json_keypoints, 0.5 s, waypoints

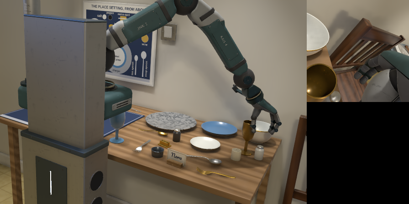R 471 -500 126, -1 0 -100, 60 -80 -1, 54, tips 15 13 124, 21 81 125, 4 82 125. Base. Camera -804 -706 583, 84 46 -29, 50 -87 6
{"arm": {"points": [472.6, -499.8, 245.7, 449.0, -470.1, 126.0, 493.4, -529.2, 125.4], "thumb": [15.1, 12.6, 124.1], "index": [21.0, 81.5, 125.0], "middle": [4.2, 81.7, 125.0]}, "base": [0.0, 0.0, 0.000]}

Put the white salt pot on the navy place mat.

{"arm": {"points": [478.3, -500.1, 161.0, 455.0, -470.6, 41.2, 499.9, -529.5, 40.9], "thumb": [15.2, 12.3, 124.2], "index": [21.0, 81.6, 125.0]}}
